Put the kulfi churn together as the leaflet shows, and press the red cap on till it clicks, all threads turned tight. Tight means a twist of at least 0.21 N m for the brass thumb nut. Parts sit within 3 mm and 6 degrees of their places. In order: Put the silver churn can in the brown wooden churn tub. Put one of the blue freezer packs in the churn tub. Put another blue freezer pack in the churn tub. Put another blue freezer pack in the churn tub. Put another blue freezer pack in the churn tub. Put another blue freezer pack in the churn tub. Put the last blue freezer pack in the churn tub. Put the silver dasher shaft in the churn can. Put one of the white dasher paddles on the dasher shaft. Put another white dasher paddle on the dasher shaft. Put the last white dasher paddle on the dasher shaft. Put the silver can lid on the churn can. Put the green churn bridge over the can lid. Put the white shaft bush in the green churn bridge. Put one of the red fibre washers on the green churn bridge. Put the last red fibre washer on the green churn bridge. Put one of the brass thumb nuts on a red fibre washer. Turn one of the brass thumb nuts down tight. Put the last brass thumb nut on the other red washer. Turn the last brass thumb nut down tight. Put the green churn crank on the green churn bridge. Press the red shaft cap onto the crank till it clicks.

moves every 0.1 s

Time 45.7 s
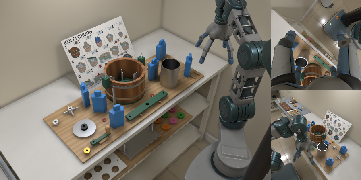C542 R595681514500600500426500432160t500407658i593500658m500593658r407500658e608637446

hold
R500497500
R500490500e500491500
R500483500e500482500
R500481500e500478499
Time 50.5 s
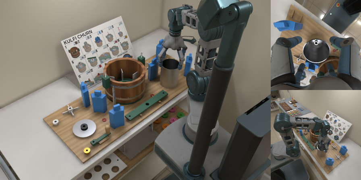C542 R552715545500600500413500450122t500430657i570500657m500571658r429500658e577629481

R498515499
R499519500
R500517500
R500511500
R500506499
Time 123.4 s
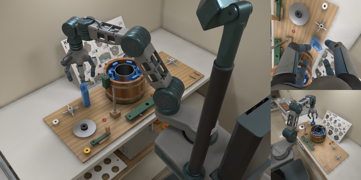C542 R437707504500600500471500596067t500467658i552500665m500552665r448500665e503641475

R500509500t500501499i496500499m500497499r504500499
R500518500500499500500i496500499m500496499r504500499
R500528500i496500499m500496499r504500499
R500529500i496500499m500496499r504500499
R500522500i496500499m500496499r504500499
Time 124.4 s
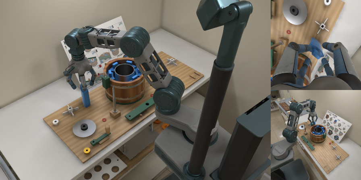C542 R437721504500600500469500595055t500467657i542500662m500542662r458500662e502642476

Rm500497498r503500498
Rt500506500i481500495m500480495r520500495
Rt500512500i484500496m500483496
Rt500512500i484500497r515500497
Rt500505500i491500499m500491499r509500499
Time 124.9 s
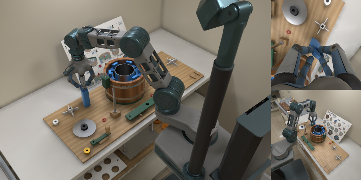C542 R437721504500600500469500595029t500478658i524500658m500526658r477500658e501642475

Rm500498499r505500499
Rt500504498i495500498m500493497r506500497
Rt500512495i487500493m500483492r514500493
Rt500518491i478500487m500474486r522500487
Rt500519490i479500486m500472484r521500487
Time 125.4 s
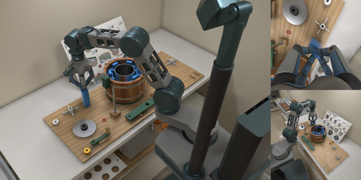C542 R437721504500600500469500595026t500479657i514500654m500524658r486500655e501642476

Ri483500490r518500489
Ri484500490
hold
Rt500517491
hold
R501495500
R501489500
R500477501500498500500
R500462501500495500500
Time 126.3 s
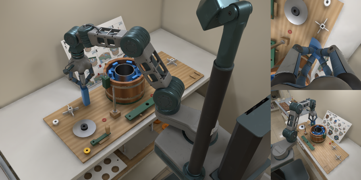C542 R437717504500600500468500595025t500479657i514500654m500524658r486500654e502641475

R501452500500491500500
R502446499500487500500
R506446497500484500500
R514447495500483500500
R524451491500483500500
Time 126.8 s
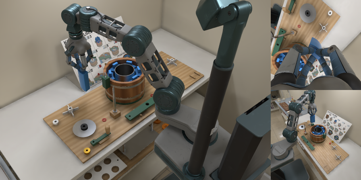C542 R440689503499600500447500585025t500479657i514500654m500524657r486500654e505640474

R532456489500483499500
R539462488500483499500
R542465490500483499500
R546471497499483499500
R549480508499482499500
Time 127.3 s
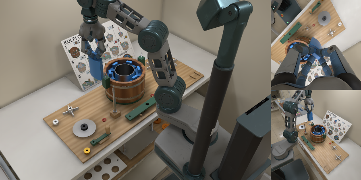C542 R460669498499600500423499564025t500479657i514500654m500524657r486500654e521632471

R550490520500482499500i485500491m500472484
R548498528500483499500
R539510527500484499500
R526525520500484499500
R515530511500487499500
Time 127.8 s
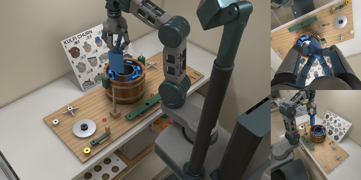C542 R481672510500600500407500537025t500479657i514500654m500524657r486500654e539629473

R506523504500492500500
R501513500
R500505499
hold
R500499500500500500500
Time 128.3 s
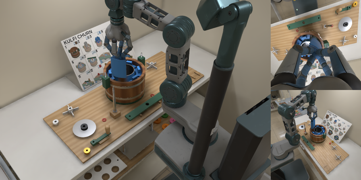C542 R483680511500600500405500530025t500479657i514500654m500524657r486500654e542629472

R500499500
Rt500516493i504500500r496500500
hold
Ri504500500r496500500
Rt500517492i504500500r496500500
Ri504500499r496500499
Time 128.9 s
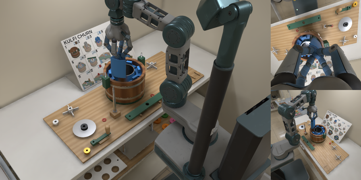C542 R483679511500600500405500530025t500479657i519500654m500524657r481500654e542629472

Ri504500499r496500499
Ri505500500r495500500
Ri506500501r494500501
hold
hold
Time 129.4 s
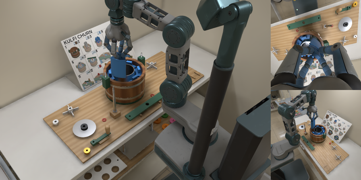C542 R483679511500600500405500530025t500479657i525500654m500524657r475500654e542629472

Ri510500503r491500503
Ri511500503r489500503
Ri511500503r489500503
Ri511500503r489500503
Ri511500502r489500502
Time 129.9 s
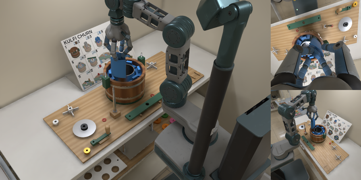C542 R483679511500600500405500530025t500479657i539500658m500524657r461500658e542629472

Ri511500502r489500502
Ri511500501r489500501
Ri511500501r489500501
hold
hold
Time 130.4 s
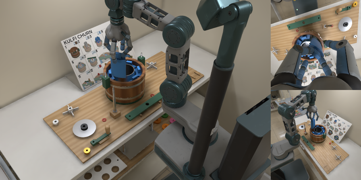C542 R483679511500600500405500530025t500479657i554500660m500524657r446500660e542629472

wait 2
Ri509500499r492500499
hold
Ri509500499r492500499
Ri509500499r492500499
Ri508500499r492500499
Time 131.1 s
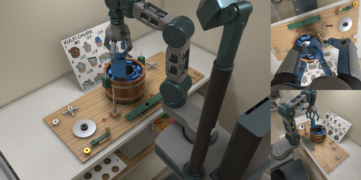C542 R483679511500600500405500530025t500479657i564500659m500524657r437500659e542629472

Rr492500498
hold
hold
hold
R501505500
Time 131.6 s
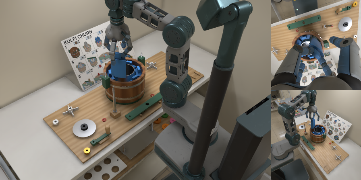C542 R483679511500600500405500530025t500479657i570500658m500524657r430500657e542629472

R501513501
R500526500
R500537499
R500543498
R500544498
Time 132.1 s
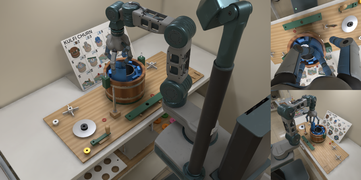C542 R483693511500600500405500530025t500479657i570500658m500524657r429500657e544629472

R500543499
R500540500
R500532500
R501524499
R501517499
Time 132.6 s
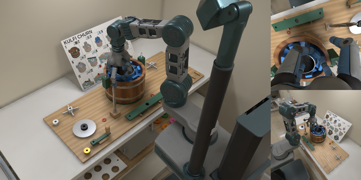C542 R483715510500600500405500530025t500479657i570500658m500524657r429500657e541629474

R500512500
R500506501
R501502500
hold
hold
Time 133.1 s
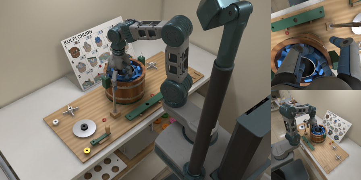C542 R483718510500600500405500530025t500479657i570500658m500524657r429500657e541629474

hold
Rt500494498m500504499
hold
Rt500494498m500504499
Rt500492499m500504499
R500500500t500489501m500504499
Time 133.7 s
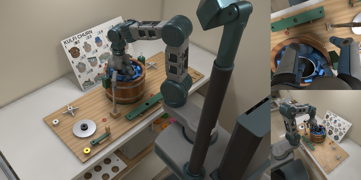C542 R483718510500600500405500530037t500472655i570500658m500529657r429500657e541629474

Rt500492502m500505499
Rm500508501
hold
Rt500499501
hold
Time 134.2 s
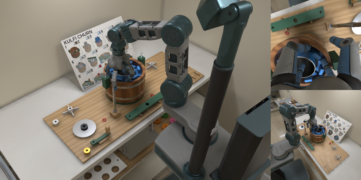C542 R483718510500600500405500530054t500463657i570500658m500537657r429500657e541629474

Rm500500501
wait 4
R499501500
hold
hold
hold
R499498500
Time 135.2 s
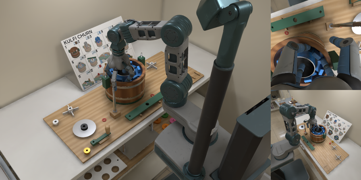C542 R483719510500600500405500530054t500463658i570500658m500537658r429500657e540629474

R497497500
hold
Rm500501500
R500500499m500502500
Rm500504500
hold
Rt500506502m500502500
Rm500496501
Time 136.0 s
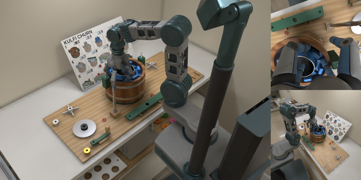C542 R482718510500600500405500530053t500464658i570500658m500536657r429500657e540629474

Rt500506502
Rt500506502
Rt500506502m500498501
Rt500508500m500498500
Rt500511498m500498500
